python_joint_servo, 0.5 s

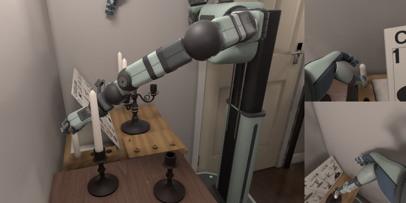R joints 170 -1 14 95 38 -50 67, 517 -204 539, 32 33 -89, 20 -94 -28, 81, tips 13 -10 103, 18 89 104, 3 90 105, -11 90 102. L joints 88 43 61 82 14 22 -15, 658 212 163, 31 -53 -79, -87 -50 0, 39, tips 13 -13 104, 20 -65 105, 5 -65 105, -8 -33 55. Torso joints 806. Base. Camera 515 883 515, -16 -91 -38, -98 18 -1
right.servo_j([2.974, -0.022, 0.246, 1.664, 0.665, -0.873, 1.178])
right.gripper.move(0.081)
right.move_thumb(0.013, -0.010, 0.103)
right.move_index(0.018, 0.089, 0.104)
right.move_middle(0.003, 0.090, 0.105)
right.move_ring(-0.011, 0.090, 0.102)
left.servo_j([1.539, 0.747, 1.061, 1.431, 0.239, 0.381, -0.255])
left.gripper.move(0.039)
left.move_thumb(0.013, -0.013, 0.104)
left.move_index(0.020, -0.065, 0.105)
left.move_middle(0.005, -0.065, 0.105)
left.move_ring(-0.008, -0.033, 0.055)
torso.move(0.806)
base.move(0.000, 0.000, 0.000)

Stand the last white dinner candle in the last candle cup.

right.servo_j([2.974, -0.023, 0.245, 1.663, 0.665, -0.874, 1.177])
left.servo_j([1.516, 0.713, 1.058, 1.392, 0.223, 0.379, -0.251])
left.move_thumb(0.013, -0.014, 0.105)
left.move_index(0.019, -0.064, 0.105)
left.move_ring(-0.008, -0.034, 0.055)
